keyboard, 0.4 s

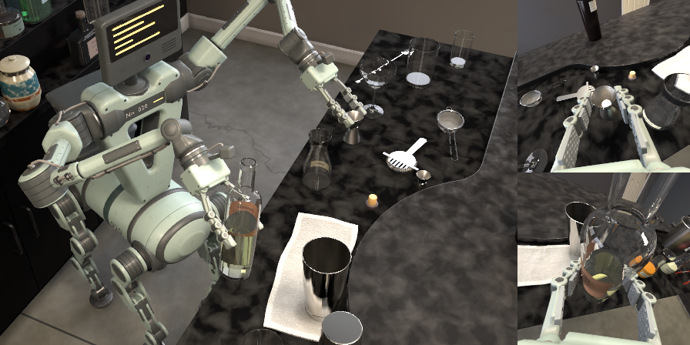R -33 934 889, 54 57 -62, -67 -15 -73, 67. L 241 970 1333, 63 55 -55, -66 0 -75, 42. Camera 1119, 0 66 75, 100 0 0

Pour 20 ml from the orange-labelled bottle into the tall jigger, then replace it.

R> d31 r28 w80 k9 q4 j9 x10 L> a36 r25 w5 e15 x10
